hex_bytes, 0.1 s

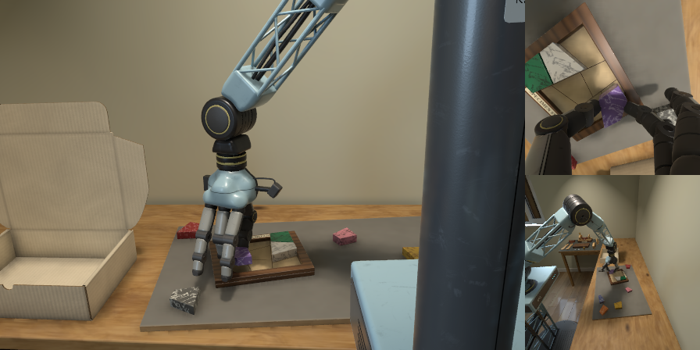R -78 473 908, -2 100 -3, -42 -4 -91, 36, tips 0 -31 175, 30 94 176, 0 29 178, -30 99 175. Base. Camera 544, -2 33 94, 100 5 0

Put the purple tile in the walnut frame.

801800821800800800DBF800800800800800800800800800800800800800800800
